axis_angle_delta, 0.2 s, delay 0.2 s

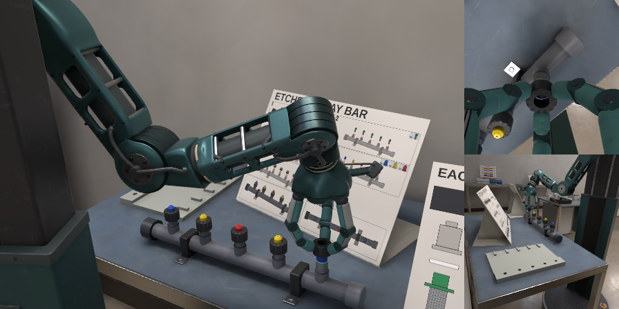R 82 -448 119, 0 -2 -100, -98 22 0, 25, tips 0 -21 152, 18 10 152, -19 11 151. Base. Camera -610 -416 556, 92 15 -37, 14 -99 -6

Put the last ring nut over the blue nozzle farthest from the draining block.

position: 0.0 0.1 -1.7; rotation: -0.72 0.40 0.57 0.1; gripper: 1.0; thumb: 0.0 1.2 -0.5; index: -1.5 -0.9 -0.8; middle: 1.3 -0.8 -0.7
base: 0.0 0.0 0.0
